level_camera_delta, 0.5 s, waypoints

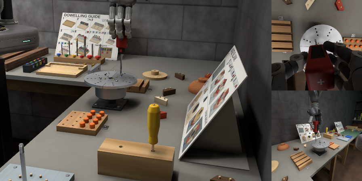R -44 192 1231, 0 100 -6, -21 -6 -98, 37, tips 0 -29 176, 30 22 177, 0 32 178, -30 21 176. Camera 478, 1 33 95, 100 -3 0

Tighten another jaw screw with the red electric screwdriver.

R499510500500500501485t500512496i500498499m500487498r500498499
